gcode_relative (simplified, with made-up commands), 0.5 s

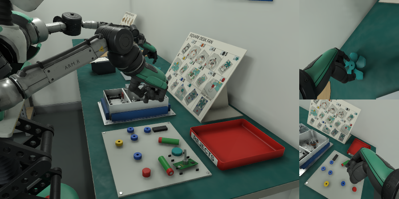R 462 -302 166, -3 30 -95, 99 11 0, 0, tips 21 44 80, 18 48 125, 6 43 74, -10 40 67, -22 39 60. L 722 472 46, -2 25 -97, -100 3 2, 30, tips 15 -15 124, 15 -78 125, 7 -44 74, -10 -40 66, -21 -39 60. Base. Camera 288 -856 433, 29 86 -42, 95 -31 2

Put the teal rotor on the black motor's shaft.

T1 G91 G1 X0.0 Y0.0 Z0.0 A0.1 B0.1 C0.1 S0.0
T2 G91 G1 X10.3 Y8.9 Z-7.8 A1.2 B0.1 C0.5 S30.6
